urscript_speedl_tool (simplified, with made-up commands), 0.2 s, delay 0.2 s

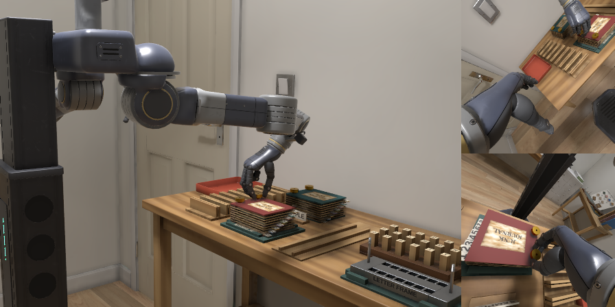R 86 367 1411, 0 100 0, -95 0 -30, 19, tips 15 29 124, 23 63 126, 7 63 125, -10 40 64, -21 39 58. L -266 184 1586, -10 99 -7, -92 -12 -37, 96, tips 15 12 123, 21 -106 124, 4 -106 125, -13 -107 122, -28 -104 102. Base. Camera 443, 0 18 98, 100 -2 0

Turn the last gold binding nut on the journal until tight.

right: speedl(in_tool([-0.001, 0.002, 0.001, 0.02, -0.03, 1.31]), a=5)
right: rq_move(245)
right: set_thumb([0.000, 0.000, 0.000])
right: set_index([0.000, 0.000, 0.000])
right: set_middle([0.000, 0.000, 0.000])
right: set_ring([0.000, 0.000, -0.008])
right: set_little([0.000, 0.000, 0.000])
left: speedl(in_tool([-0.002, 0.001, 0.000, 0.00, 0.00, 0.00]), a=5)
left: rq_move(0)
left: set_thumb([0.000, 0.000, 0.000])
left: set_index([0.000, 0.000, 0.000])
left: set_middle([0.000, 0.000, 0.000])
left: set_ring([0.000, 0.000, 0.000])
left: set_little([0.000, 0.000, 0.000])
set_base([0.000, 0.000, 0.00])
